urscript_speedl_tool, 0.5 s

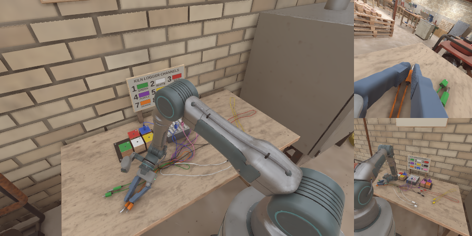R -232 727 328, -48 37 -80, -87 -11 48, 8. Base. Camera 760, -2 64 77, 100 3 0

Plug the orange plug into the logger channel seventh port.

speedl(in_tool([-0.009, 0.020, 0.001, 0.00, 0.00, 0.00]), a=5)
rq_move(229)
set_base([0.000, 0.000, 0.000])
